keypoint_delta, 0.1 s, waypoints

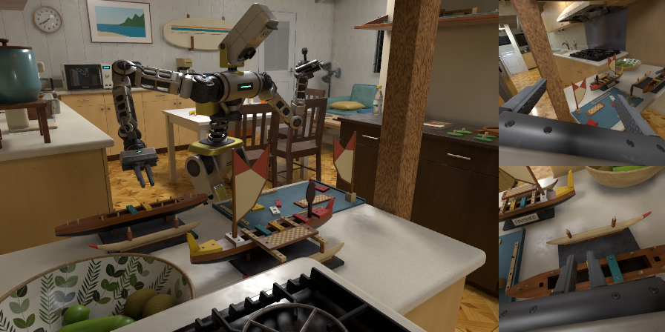R -323 380 1068, 42 61 -67, -85 1 -53, 18. L 282 65 1700, 0 7 -100, -92 38 2, 110. Base. Camera 1276, 0 29 96, 100 0 0

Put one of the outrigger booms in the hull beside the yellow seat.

R568481492470501477463501490 L500500499 B500500500
